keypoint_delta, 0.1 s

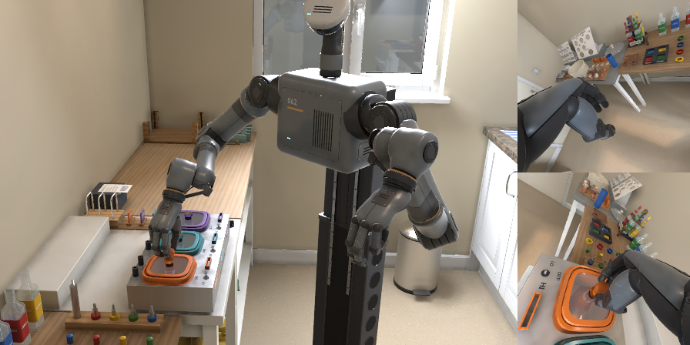R -244 756 1337, 1 100 0, -42 0 -91, 22, tips 17 28 123, 25 66 124, 6 66 124, -13 40 64. L 214 528 928, 0 100 1, 72 0 70, 36, tips 17 -20 124, 26 -73 124, 6 -73 124, -13 -40 67. Base. Camera 1767, 0 36 93, 100 -1 0

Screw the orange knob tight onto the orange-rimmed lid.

R500501500498500484502500516t501516496i499492498m500491497r500500497 L500500501504499502497499496t500500500i500500500m500499500r500500500 B500500500
